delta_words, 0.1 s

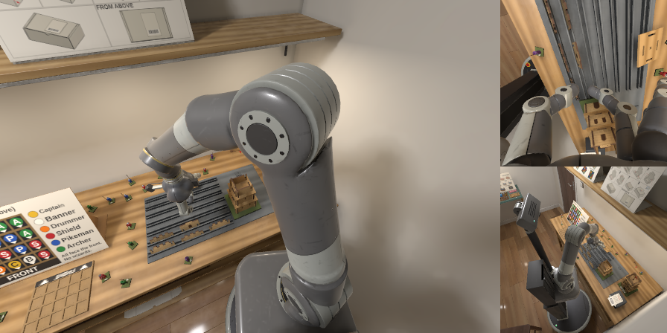R -237 630 338, 1 100 1, -12 -1 99, 15, tips 0 -20 176, 30 125 157, 0 18 178, -30 124 157. Base. Camera 1646, 0 77 64, 100 0 0

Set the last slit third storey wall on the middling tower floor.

R left 25 down 35 near 14 tipnear 1 ccw 11 open 1t500500500i500500500m500500500r500499501 B500500500
